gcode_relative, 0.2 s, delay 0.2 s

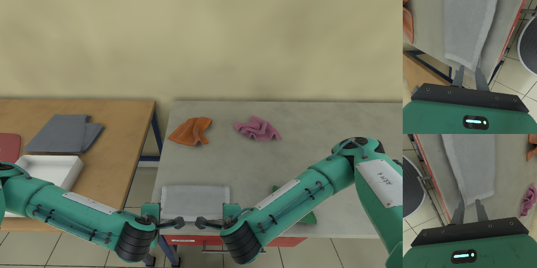R 358 -88 849, 54 0 -84, 84 -2 54, 28. L 361 148 848, 54 -1 -84, -84 0 -54, 27. Base. Head 0 46. Camera 135 0 1484, 70 0 -72, 0 -100 0

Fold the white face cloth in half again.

T1 G91 G1 X10.2 Y3.4 Z18.4 A0.6 B6.2 C-2.1 S32.1
T2 G91 G1 X12.0 Y4.4 Z18.0 A0.0 B6.6 C0.0 S27.2
